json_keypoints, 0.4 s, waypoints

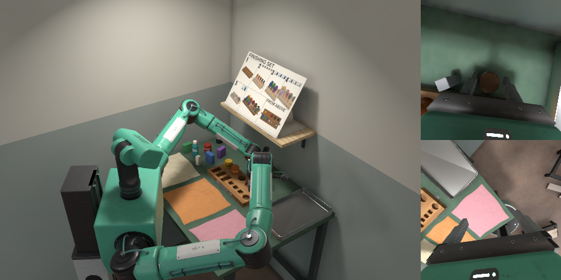R 534 68 267, 0 0 -100, 0 -100 0, 110. L 636 520 40, 33 19 -92, 50 -87 0, 58. Base. Camera 299 -1094 1321, 3 84 -54, 100 -5 -1
{"right": {"points": [534.1, 68.0, 386.6, 533.9, 132.8, 266.5, 533.9, 2.8, 266.7]}, "left": {"points": [596.5, 497.5, 150.8, 656.0, 486.2, 40.1, 617.0, 553.8, 39.7]}, "base": [0.0, 0.0, 0.000]}

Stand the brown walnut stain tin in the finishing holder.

{"right": {"points": [534.1, 68.2, 386.4, 534.0, 133.1, 266.4, 534.0, 3.1, 266.4]}, "left": {"points": [594.2, 501.6, 151.4, 650.6, 495.6, 40.6, 617.7, 552.6, 40.4]}, "base": [-0.1, -0.2, 0.000]}
